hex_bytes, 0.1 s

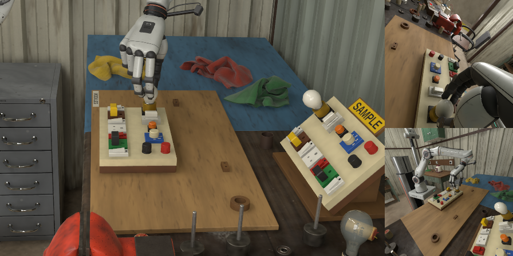R -80 629 1646, 0 100 -1, -30 -1 -95, 38, tips 21 36 176, 35 95 178, 9 96 177, -14 60 80, -31 59 72. Base. Camera 755, 2 41 91, 100 -6 0

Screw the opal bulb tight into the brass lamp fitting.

7F97FE8077F681271AB138008008007F681C80480081D801800800800800800800800800800
